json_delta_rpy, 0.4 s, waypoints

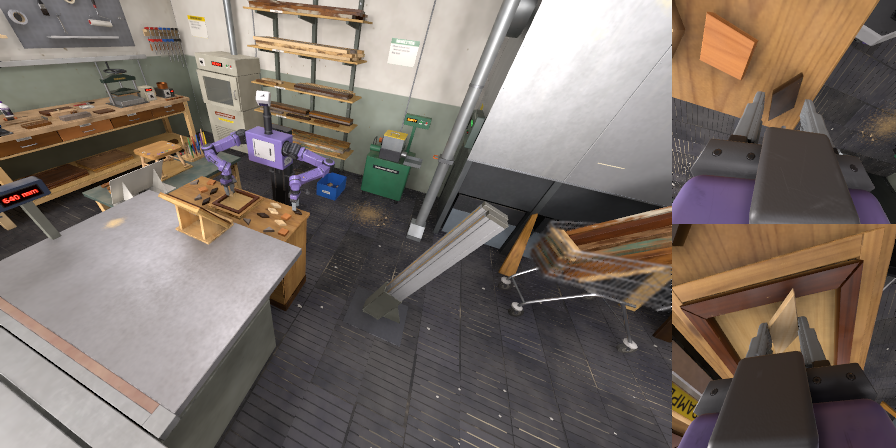R 490 -65 75, 1 -1 -100, -100 5 -1, 37. L 384 431 57, 0 -1 -100, -98 -22 0, 49. Base. Camera 1637 1173 1115, -73 -24 -64, -39 92 10

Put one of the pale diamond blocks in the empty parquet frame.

{"right": {"position": {"x": -6.1, "y": 17.8, "z": -2.6}, "rotation": {"roll": 0.4, "pitch": 0.3, "yaw": 2.7}, "grip": 0.29}, "left": {"position": {"x": -0.6, "y": 3.9, "z": -0.2}, "rotation": {"roll": 0.4, "pitch": 0.0, "yaw": -0.7}}}
